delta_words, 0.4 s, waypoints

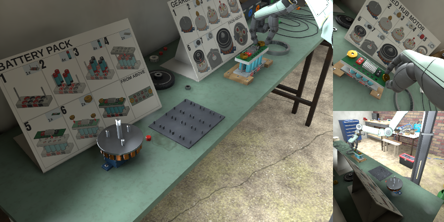R 360 543 1176, 0 100 0, -77 0 64, 6, tips 9 40 147, 27 76 150, 8 54 84, -14 50 75. Base. Camera 642, -1 60 80, 100 1 0

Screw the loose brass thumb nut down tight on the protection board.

R up 2 near 1 tipaway 0 close 2t511500499i494500499m500500499r500500500 B500500500
